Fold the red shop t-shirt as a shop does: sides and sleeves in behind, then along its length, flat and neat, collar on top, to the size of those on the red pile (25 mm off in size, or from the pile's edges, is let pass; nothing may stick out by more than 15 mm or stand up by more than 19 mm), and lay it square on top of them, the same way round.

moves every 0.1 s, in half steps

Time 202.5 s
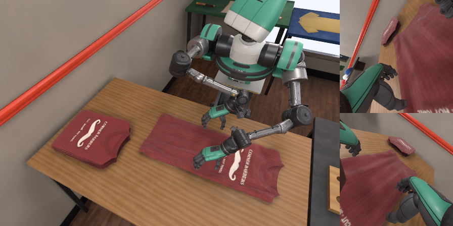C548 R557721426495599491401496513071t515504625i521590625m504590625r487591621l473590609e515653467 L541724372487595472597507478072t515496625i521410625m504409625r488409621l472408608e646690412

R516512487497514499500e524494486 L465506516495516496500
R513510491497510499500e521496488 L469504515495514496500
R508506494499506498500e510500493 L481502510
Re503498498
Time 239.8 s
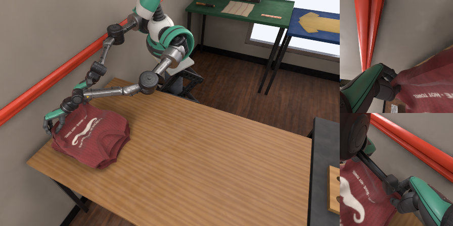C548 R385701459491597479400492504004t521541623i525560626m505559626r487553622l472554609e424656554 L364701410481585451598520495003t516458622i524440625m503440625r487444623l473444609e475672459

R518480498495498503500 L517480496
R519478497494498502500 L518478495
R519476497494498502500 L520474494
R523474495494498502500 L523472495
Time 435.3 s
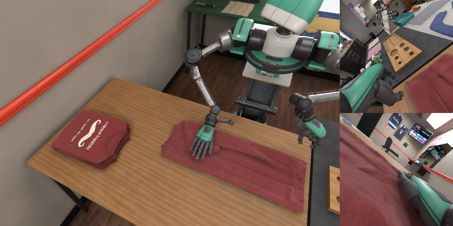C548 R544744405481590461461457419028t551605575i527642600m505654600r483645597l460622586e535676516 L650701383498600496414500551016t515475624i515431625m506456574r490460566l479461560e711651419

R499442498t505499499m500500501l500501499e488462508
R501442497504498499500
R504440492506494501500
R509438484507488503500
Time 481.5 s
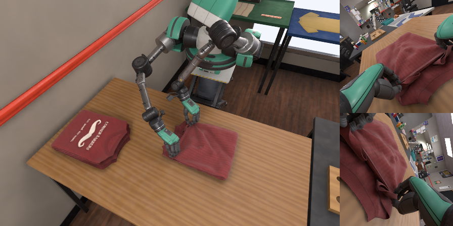C548 R501730395496590457593488466006t515538623i521559625m504559625r488557622l472559609e464679502 L527730442491598482419503558003t517460624i521442625m504442625r487444622l472443609e560618471

R484500508t500487501i500508500r500509500l500508500 L486500507507504500500t498515501i500490500m500490500r501492500e507508481
R482502509t500495500i500504500l501505500 L481502508511508502500t499507500i500492500m500496500r500495499l500494500e518512462
R479502509i500501500 L481502508511508505500t500501500i500495500e517512465
R479502509t500501500i500499500 L481502508507504507500i500499500m500501500e514508474
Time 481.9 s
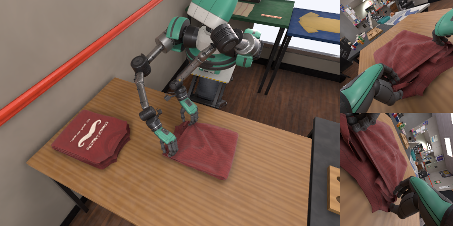C548 R497730397495590457593488466024t515527624i521567626m504566625r488566622l473568609e462679504 L523730444489599488421499562026t515473624i521432625m504434625r488435621l472432609e563620465

R479500512 L481500510507502510500i500503500e511506481
R479498512 L479500512505502511500e509508482
R479500512i500499500 L481498510505502511500e511506483
R481494510 L482494509504500509500e513502484
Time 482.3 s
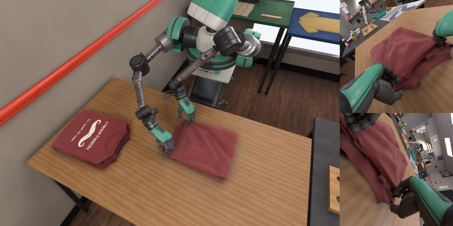C548 R493730399496590457593488466023t515527624i521566626m504566625r488566622l473568609e460679507 L519730446482598492423491563024t515472624i521434625m504434625r488434621l472432609e565621461

R484482508 L486482507503500508500e517500482
R487468506 L489470505502500506500e524496479
R494454502 L493454504e534494472
R498444501 L498444501e540500466
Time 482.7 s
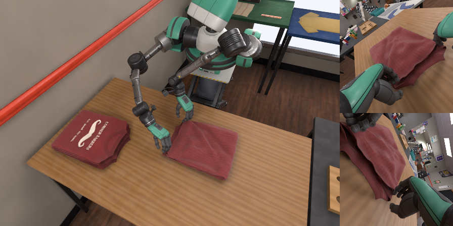C548 R490725400496590457593488466023t515528624i521565626m504566625r488566622l473568609e457677508 L516724447478597494423486562023t515472624i521434625m504434625r488434621l472432609e570621457

R505432497 L503434498e544498466
R508432494 L508434494499500496500e541502468
R516436492 L514438493497500492500e531492485
R519452492502500499500 L517452493496498491500
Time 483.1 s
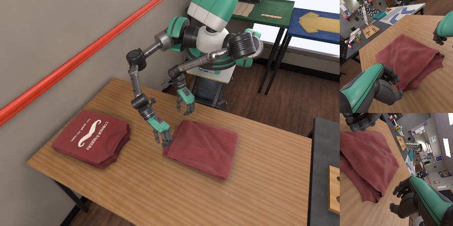C548 R492711399495590457593488466023t515528624i521565626m504566625r488566622l473568609e456671507 L518711446480598493423489562023t515472624i521434625m504434625r488434621l472432609e578620451

R513472494 L511472495
R503488498
L500498500
hold
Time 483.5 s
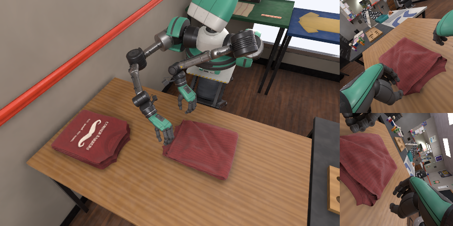C548 R493707399496591458593488466023t515528624i521565626m504566625r488566622l473568609e457669506 L519707446483598492422491562023t515472624i521434625m504434625r488434621l472432609e579619452

Li500499500
Lt515494500i501489502m500495502r500499501
Lt538477492i503460497m499478505r499487503l499495500
Lt548458477i504443486m500446499r498466502l495484499
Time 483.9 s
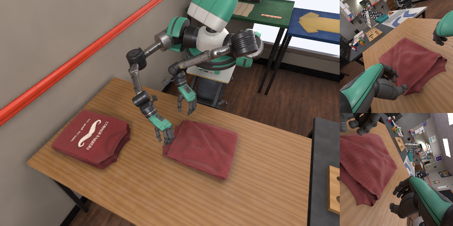C548 R493707399496591458593488466023t515528624i521565626m504566625r488566622l473568609e457669506 L519707446483598492422491562032t544459621i523407626m504418630r487425624l471429609e579619452

Lt534446462i505440472m500425479r496440488l490461489
Lt502444456i503467480m501441473r496438473l490458483
Lt493465470i501486489l494469482
Lt487483487i500493493m500490490r499483486
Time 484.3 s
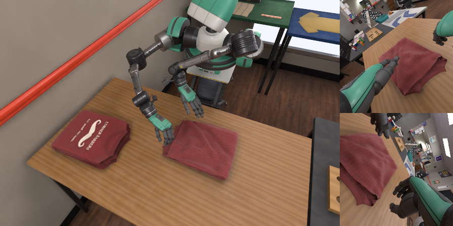C548 R493707399496591458593488466023t515528624i521565626m504566625r488566622l473568609e457669506 L519707446483598492422491562029t562399574i526361602m504349605r483358600l461383592e579619452

Lt493496498l500494494
R498498501t500497500i500503500m500503500r500503500l500503500 L502500499t495498501r500499499l499495494
R492492503501502502500t500492500i500509500m500509500r500508500l500509500 L508502497498500497500
R482484505504502502500t500487500i500514500m500513500r500511500l500512500 L513502494498498494500
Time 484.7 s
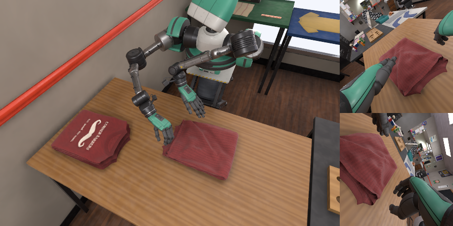C548 R492706399495591458593489465034t515522624i521572626m504572625r488572622l473574609e457669506 L520708445484598491422493562030t556396575i526357597m504346602r482356598l460378585e579619452

R477480508505504504500r500511500l500510500 L516504495498496494500
R474480508505506504500 L517504493498494494500t501500500
R472478509505506504500r500503500 L519506492497494492500
R472478509507506503500e493476507 L519506492496494491500t499500500
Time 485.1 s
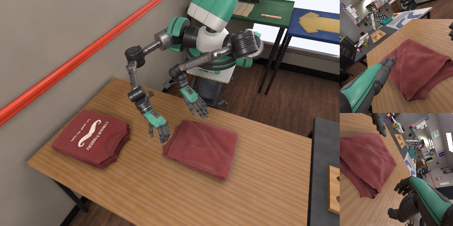C548 R486702401491592462592493461050t515514624i521580626m504579625r488580622l473582609e455666507 L524709443490599489419498559030t557397575i526357597m504346602r482355598l460377585e579619452

R472478512507508503500 L521506491498496489500t497499500
R471476510507510503500 L522508490499496491500
R472478512507512503500 L524508489499494491500t499499500
R475480509506512501500 L524508489496494491500t501500500
